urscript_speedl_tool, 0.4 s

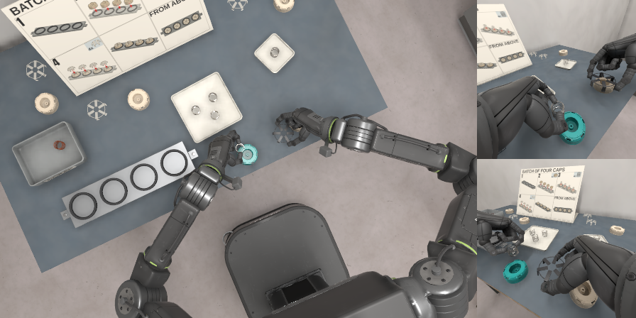R 132 1075 127, -56 76 -32, -50 0 87, 33, tips 13 7 105, 13 68 105, 6 38 53, -9 36 47, -18 35 43. L 19 1087 86, 56 82 7, 12 0 -99, 10, tips 15 -23 91, 15 -54 92, 5 -37 55, -8 -35 49, -18 -34 44. Base. Camera 1149, 1 100 5, 100 -1 0

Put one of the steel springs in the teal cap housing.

speedl(in_tool([0.000, 0.000, 0.000, 0.00, 0.00, 0.00]), a=5) # right
rq_move(197) # right
set_thumb([0.000, 0.000, 0.000]) # right
set_index([0.000, 0.000, 0.000]) # right
set_middle([0.000, 0.000, 0.000]) # right
set_ring([0.000, 0.000, 0.000]) # right
set_little([0.000, 0.000, 0.000]) # right
speedl(in_tool([0.004, 0.014, 0.036, -0.07, 0.01, 0.11]), a=5) # left
rq_move(255) # left
set_thumb([0.000, 0.000, 0.000]) # left
set_index([0.000, 0.000, 0.000]) # left
set_middle([0.000, 0.000, 0.000]) # left
set_ring([0.000, 0.000, 0.000]) # left
set_little([0.000, 0.000, 0.000]) # left
set_base([0.000, 0.000, 0.000])
